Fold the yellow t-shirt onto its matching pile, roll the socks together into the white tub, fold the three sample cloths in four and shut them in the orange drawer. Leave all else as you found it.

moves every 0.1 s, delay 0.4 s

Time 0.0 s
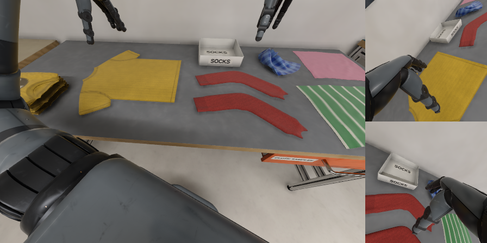C554 R567533361500600500546500589096t517487622i529606624m506607625r482607621e601520269 L448536360500600499454499411096t517513622i529394623m506393625r482393621e396555295 E527554

hold
E490498
E465493
E431486
E400479
E382475
E381475
E399479
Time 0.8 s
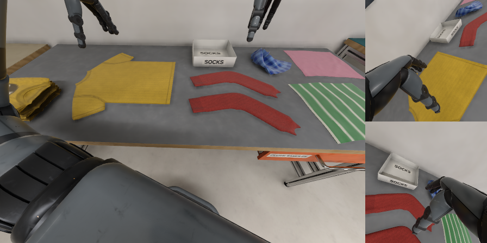C553 R557534365500600500539500592096t517487622i529606624m506607625r482607621e597520276 L438537355500600499461499408096t517513622i529394623m506393625r482393621e391555286 E523553

E432485
hold
hold
hold
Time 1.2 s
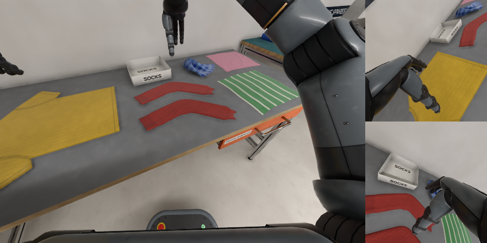C548 R488536371500600500491500600096t517487622i529606624m506607625r482607621e566522311 L388539307501600499509499400096t517513622i529394623m506393625r482393621e379557225 E495547

hold
hold
hold
hold
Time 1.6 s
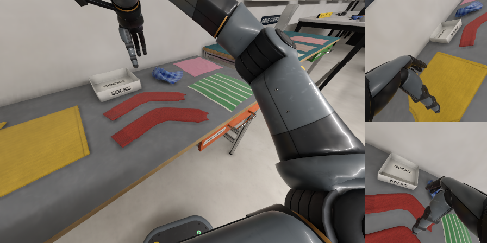C545 R464536365500600500474500597096t517487622i529606624m506607625r482607621e550523320 L376540285501600499526499403096t517513622i529394623m506393625r482393621e381558202 E485545

E509500
E532499
E563498
E596496
E623495
E643494
E652494
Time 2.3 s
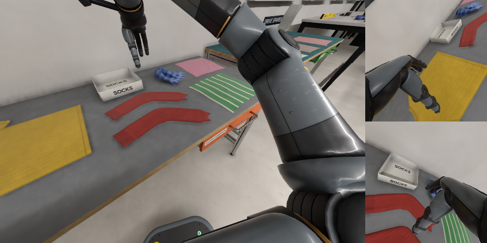C545 R469536367500600500478500598096t517487622i529606624m506607625r482607621e554523318 L378540290501600499522499403096t517513622i529394623m506393625r482393621e380558207 E487545

E651494
E639495
E617496
E586497
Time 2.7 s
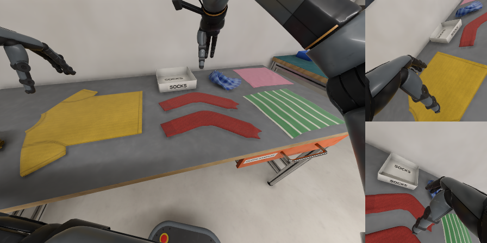C544 R536537369500600500525500597096t517487622i529606624m506607625r482607621e590523286 L420540341500600499475499403096t517513622i529394623m506393625r482393621e384559266 E514544

E551498
hold
hold
hold
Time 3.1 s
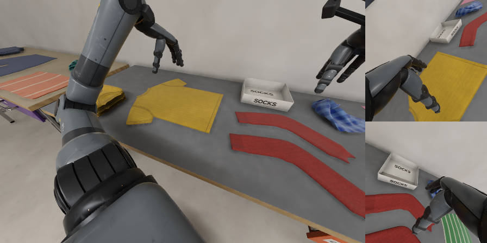C543 R612537325500600500576500565096t517487622i529606624m506607625r482607621e608524228 L502541370500600499424499435096t517513622i529394623m506393625r482393621e429559330 E550542

hold
hold
hold
hold
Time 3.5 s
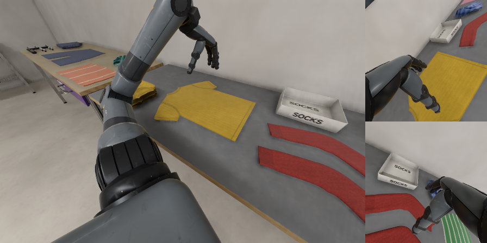C542 R628538305500600500586500551096t517487622i529606624m506607625r482607621e607524210 L527541369500600499414499449096t517513622i529394623m506393625r482393621e448559342 E560542

R500497500 L500497500
R500492500e500493500 L500492500e500493500
R500487500e501486500 L500487500e500487500
R500483499e501482499 L500483499e499483500
R500479499e500479500 L500479499e500479500
R500474500e499476501 L500474500e501475501
R499471500e498474501 L500471500e501473501
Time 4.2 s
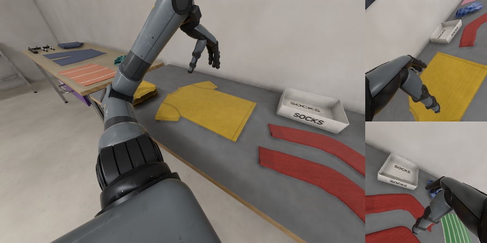C542 R628537305500600500586500550096t517487622i529606624m506607625r482607621e606524210 L527540369500600499414499450096t517513622i529394623m506393625r482393621e449559342 E560542

R499475500e499477501 L500475500e500476500
R500479500e500479500 L499479500e499479500
R501480500e500479500 L500480500e499480500
R500480500e500480499 L500481500e500481500
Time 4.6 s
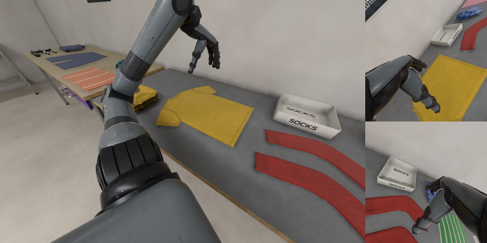C542 R628537305500600500586500550096t517487622i529606624m506607625r482607621e606524210 L527540369500600499414499450096t517513622i529394623m506393625r482393621e449559342 E560542

R500480500e500480500 L500479499e500480500
R500480499e501480500 L500480499e500480500
R500478499e500478500 L500478500e500478500
R500479500e500479500 L500479500e500479500
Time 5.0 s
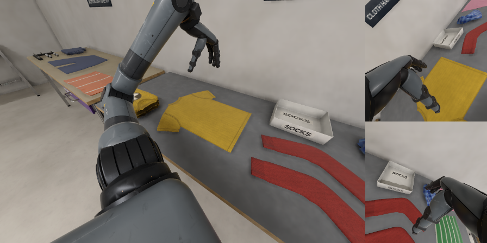C542 R628536305500600500586500550096t517487622i529606624m506607625r482607621e606523210 L527539369500600499414499450096t517513622i529394623m506393625r482393621e449558342 E560542

R500479500e500479500 L500479500e500479500
R500479500e500479500 L500479500e500479500
R500479500e500479500 L500479500e500479500
R499480500e500480500 L500480499e500480500
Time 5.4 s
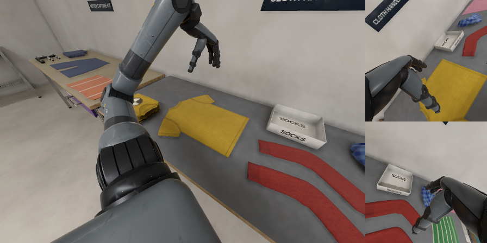C542 R628536305500600500586500550096t517487622i529606624m506607625r482607621e606523210 L527539369500600499414499450096t517513622i529394623m506393625r482393621e449558342 E560542

R499481500e500481500 L500481500e500481500
R500481500e500481500 L500481500e500481500
R500480500e500480500 L500480500e500480500
R500479499e500480500 L500479499e500480500
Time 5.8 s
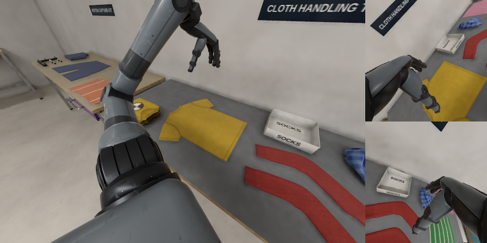C542 R628536305500600500586500550096t517487622i529606624m506607625r482607621e606523210 L527539369500600499414499450096t517513622i529394623m506393625r482393621e449558342 E560542

R500481499e500481500 L500480499e500481500
R500484500e501483499 L500484500e500484500
R500488500e502485498 L500489500e499488499
L500494500e499493499
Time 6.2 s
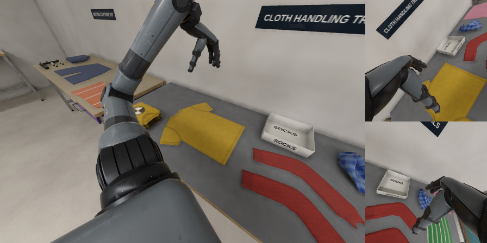C542 R628536305500600500586500550096t517487622i529606624m506607625r482607621e606523210 L527539369500600499414499450096t517513622i529394623m506393625r482393621e449558342 E560542

hold
hold
L500500500
hold
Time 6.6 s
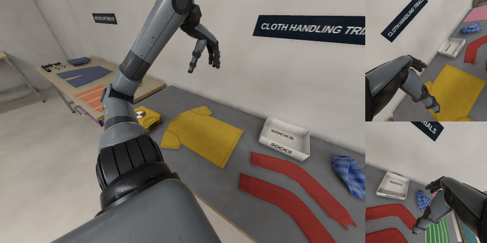C542 R628537305500600500586500550096t517487622i529606624m506607625r482607621e606524210 L527541369500600499414499450096t517513622i529394623m506393625r482393621e449559342 E560542

hold
B500500503
R500499500 B500500510
B500500522
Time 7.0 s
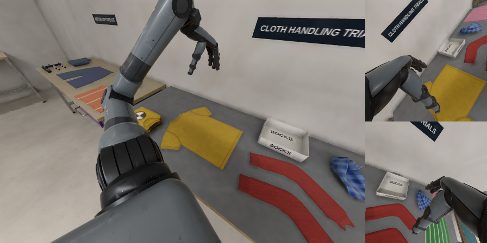C542 R628538305500600500586500550096t517487622i529606624m506607625r482607621e607524209 L527542369500600499414499450096t517513622i529394623m506393625r482393621e449560342 E560542

B500500534
R498499502 L497500501 B500500544
B500500552
B500500560
B500500566
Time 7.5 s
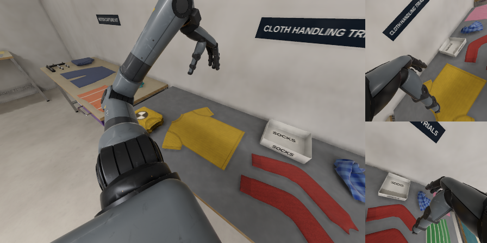C542 R628538305500600500586500550096t517487622i529606623m506607625r482607621e606524210 L527541369500600499414499450096t517513622i529394623m506393625r482393621e448560342 E560542

R499500500 B500500572
L499499500 B500500576
B500500579
B500500581
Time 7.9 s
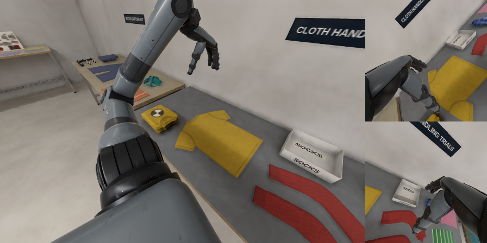C542 R628538305500600500586500550096t517487622i529606624m506607625r482607621e607524210 L527541369500600499414499450096t517513622i529394623m506393625r482393621e449560342 E560542

B500500581
B500500579
B500500575
B500500571
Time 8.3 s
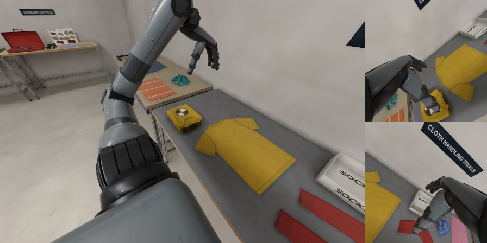C542 R628538306500600500586500550096t517487622i529606623m506607625r482607621e606524210 L527541369500600499414499450096t517513622i529394623m506393625r482393621e449560342 E560542

B500500565
B500500558
B500500549
R501499498 B500500540
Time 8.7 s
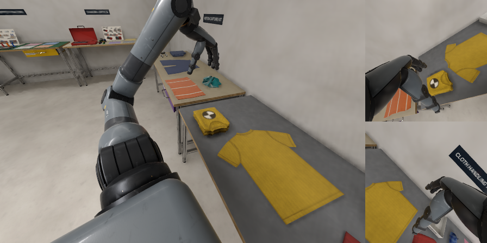C542 R628538306500600500586500550096t517487622i529606624m506607625r482607621e607524210 L527541369500600499414499450096t517513622i529394623m506393625r482393621e449560342 E560542

L501500499 B500500530
L502500499 B500500519
B500500508
R502500498 L502499499
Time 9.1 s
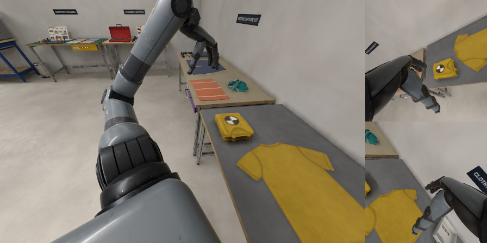C542 R628538306500600500586500550096t517487622i529606624m506607625r482607621e607524210 L527541369500600499414499450096t517513622i529394623m506393625r482393621e449560342 E560542

hold
hold
hold
hold
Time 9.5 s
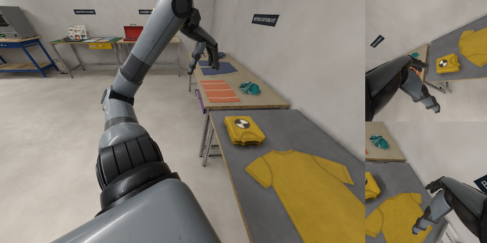C542 R628538305500600500586500550096t517487622i529606624m506607625r482607621e607524210 L527541369500600499414499450096t517513622i529394623m506393625r482393621e449560342 E560542

B500500502
B500500508
B500500519
L499500500 B500500532
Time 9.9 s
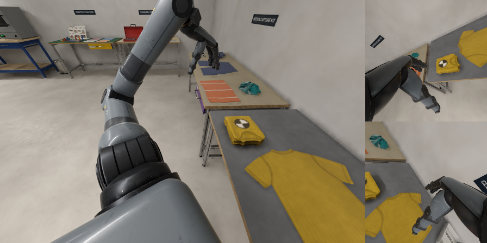C542 R628538305500600500586500550096t517487622i529606624m506607625r482607621e607524210 L527541369500600499414499450096t517513622i529394623m506393625r482393621e449560342 E560542

R498499502 B500500544
L497500501 B500500553
R498500502 L498500501 B500500560
L499500500 B500500566
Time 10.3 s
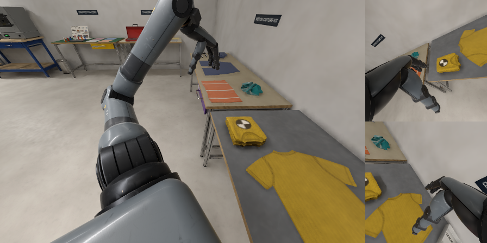C542 R628538305500600500586500550096t517487622i529606624m506607625r482607621e606524210 L527541369500600499414499450096t517513622i529394623m506393625r482393621e448560342 E560542

B500500572
B500500577
L498500500 B500500579
R498499500 B500500580
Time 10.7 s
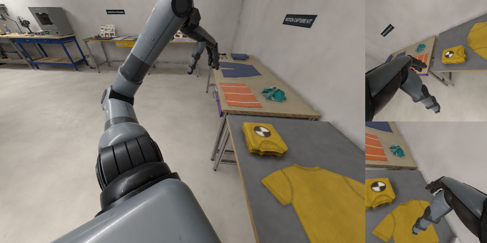C542 R628538305500600500586500550096t517487622i529606624m506607625r482607621e607524210 L527541369500600499414499450096t517513622i529394623m506393625r482393621e449560342 E560542

B500500580
L500499499 B500500578
B500500573
B500500567
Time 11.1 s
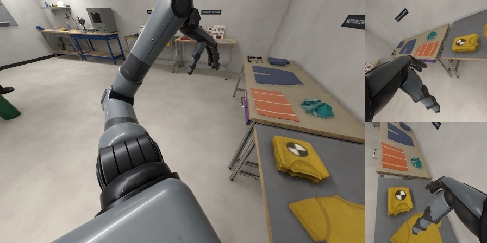C542 R628538306500600500586500550096t517487622i529606624m506607625r482607621e606524210 L527541369500600499414499450096t517513622i529394623m506393625r482393621e449560342 E560542

B500500559
R501500499 B500500551
L501499499 B500500542
L502499499 B500500532
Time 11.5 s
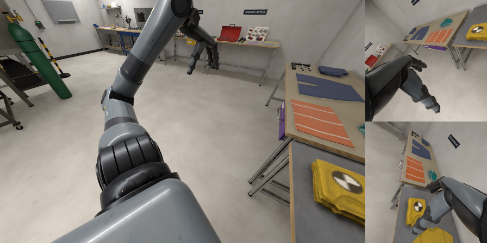C542 R628538305500600500586500550096t517487622i529606624m506607625r482607621e607524210 L527541369500600499414499450096t517513622i529394623m506393625r482393621e449560342 E560542

R501500498 L502500499 B500500520
R502500498 B500500509
R502500498 L502500499 B505500501
B514500499
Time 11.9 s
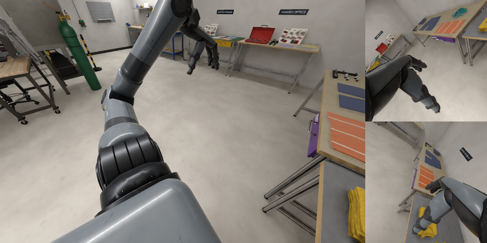C542 R628538305500600500586500550096t517487622i529606624m506607625r482607621e607524210 L527541369500600499414499450096t517513622i529394623m506393625r482393621e449560342 E560542

B526500499
B537500499
B547500499
B555500500
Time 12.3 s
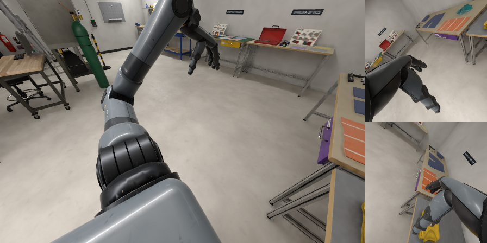C542 R628538305501600500586499550096t517487622i529606624m506607625r482607621e607524210 L527541369500600499414500450096t517513622i529394623m506393625r482393621e449560342 E560542

L502500500 B561500500
B564500500
B565500499
B564500500
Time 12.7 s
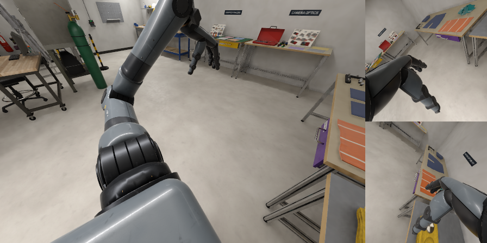C542 R628538305501600500586499550096t517487622i529606624m506607625r482607621e607524210 L527541369500600499414500450096t517513622i529394623m506393625r482393621e449560342 E560542

B561500500
B555500500
B547500499
B537500500
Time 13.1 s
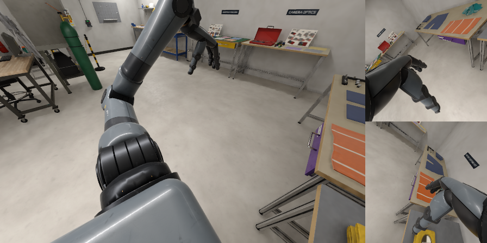C542 R628538305500600500586500550096t517487622i529606624m506607625r482607621e607524209 L527541369500600499414499450096t517513622i529394623m506393625r482393621e449560342 E560542

B525500500
B513500500
B504500498
B500500493
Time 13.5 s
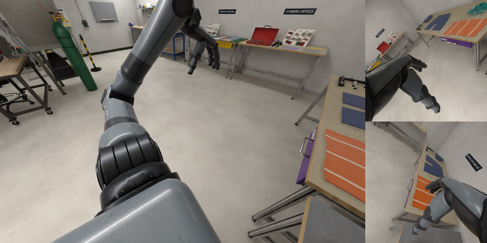C543 R628538305500600500586500550096t517487622i529606623m506607625r482607621e606524209 L527542369499600499414499450096t517513622i529394623m506393625r482393621e448560341 E560542

B499500485
B500500476
R503501499 B500500468
R503501498 L503500499 B500500461
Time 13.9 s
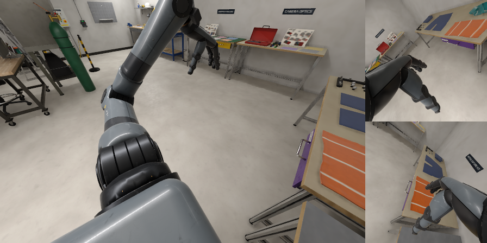C543 R628538305500600500586500550096t517487622i529606623m506607625r482607621e606524209 L527541369499600499414499450096t517513622i529394623m506393625r482393621e448560342 E560542

B500500454
B500500448
B500500442
R501500499 L501500500 B500500437
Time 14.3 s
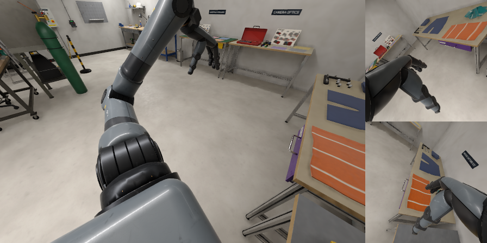C542 R628538305500600500586500550096t517487622i529606623m506607625r482607621e607524209 L527541369500600499414499450096t517513622i529394623m506393625r482393621e449560342 E560542

B500500432
B500500427
B500500423
B500500420
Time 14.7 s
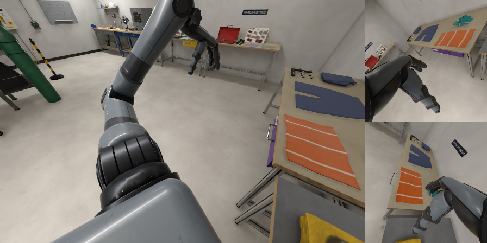C542 R628538305500600500586500550096t517487622i529606623m506607625r482607621e607524209 L528541369500600499414499450096t517513622i529394623m506393625r482393621e449560342 E560542

L501500499 B500500417
B500500416
B500500415
B500500415
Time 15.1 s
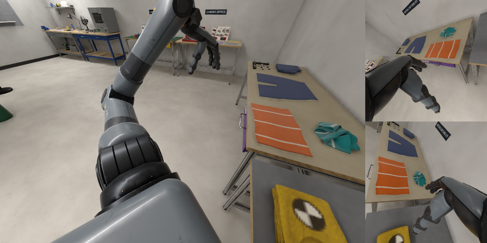C542 R628538305500600500586500550096t517487622i529606623m506607625r482607621e607524209 L528541369500600499414499450096t517513622i529394623m506393625r482393621e449560342 E560542

B500500416
B500500418
B500500420
B500500422
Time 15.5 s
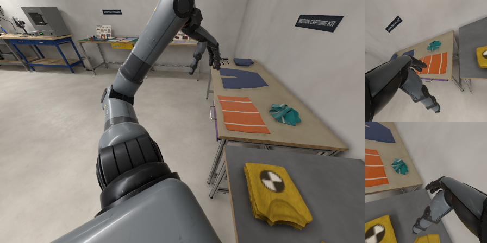C542 R628538305500600500586500550096t517487622i529606623m506607625r482607621e607524209 L528541369500600499414499450096t517513622i529394623m506393625r482393621e449560342 E560542

B500500426
B500500431
L499499500 B500500437
B500500442
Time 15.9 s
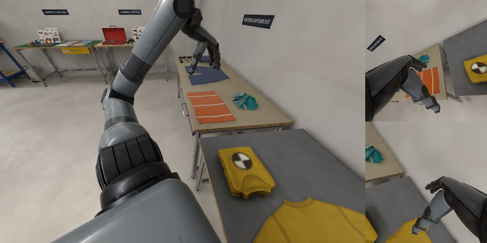C542 R628538305500600500586500550096t517487622i529606623m506607625r482607621e607524209 L528541369500600499414499450096t517513622i529394623m506393625r482393621e449560342 E560542

B500500449
L499500500 B500500455
R499500501 B500500462
L498500500 B500500469
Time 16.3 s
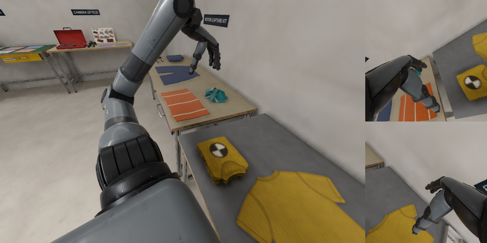C542 R628538305500600500586500550096t517487622i529606623m506607625r482607621e607524209 L528541369500600499414499450096t517513622i529394623m506393625r482393621e449560342 E560542

B500500478
B500500486
R499499501 L498500500 B500500493
hold
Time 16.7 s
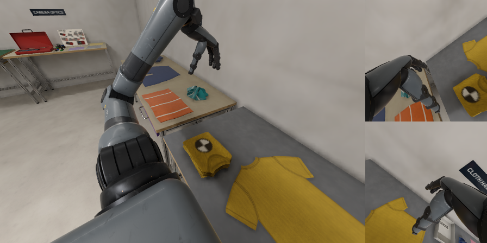C542 R628538305500600500586500550096t517487622i529606623m506607625r482607621e607524209 L528541369500600499414499450096t517513622i529394623m506393625r482393621e449560342 E560542

R499500501
hold
hold
hold
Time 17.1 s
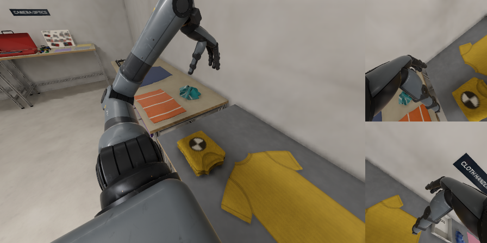C542 R628538305500600500586500550096t517487622i529606623m506607625r482607621e607524209 L527541369500600499414499450096t517513622i529394623m506393625r482393621e449560342 E560542

E490502
E466506
E433511
E400516
E375521
